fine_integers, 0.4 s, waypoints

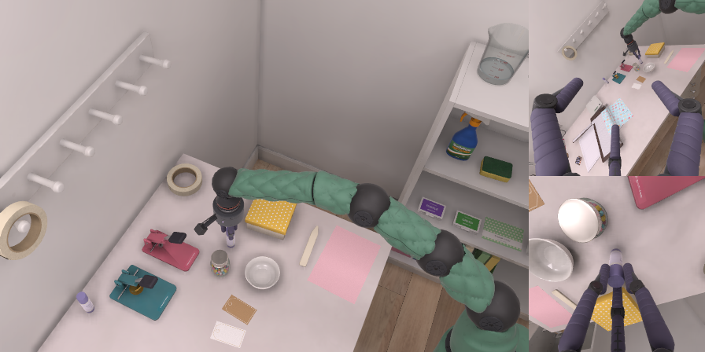R 522 -653 88, 0 0 -100, 79 -61 0, 24. L 458 23 494, 24 -92 -30, -97 -21 -14, 102. Camera 697 34 1353, -21 -54 -81, -94 33 3
52234,-65251,8795,28150,13855,-9,2435,45825,2341,49411,15670,-14111,13002,10200

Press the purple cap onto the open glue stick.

52248,-65248,8395,28174,13650,-21,4502,45833,2397,49392,15658,-14110,13013,10198
